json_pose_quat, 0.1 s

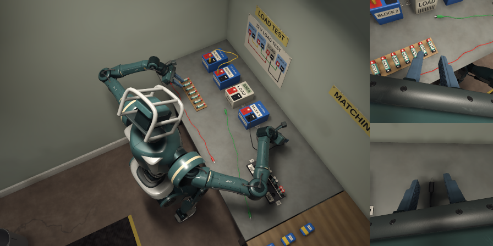R 615 -347 91, 64 -24 -73, -11 -97 22, 46. L 378 256 224, 43 -51 -74, -76 -65 0, 30. Base. Camera -141 -594 1471, 25 43 -87, 77 -63 -9
{"right": {"position": [0.615, -0.347, 0.091], "rotation": [0.122, 0.931, -0.015, 0.343], "gripper": 0.046}, "left": {"position": [0.378, 0.256, 0.224], "rotation": [0.152, 0.847, -0.391, 0.326], "gripper": 0.030}, "base": [0.000, 0.000, 0.000]}

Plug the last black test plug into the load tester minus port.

{"right": {"position": [0.619, -0.353, 0.065], "rotation": [0.083, 0.921, -0.143, 0.353]}}
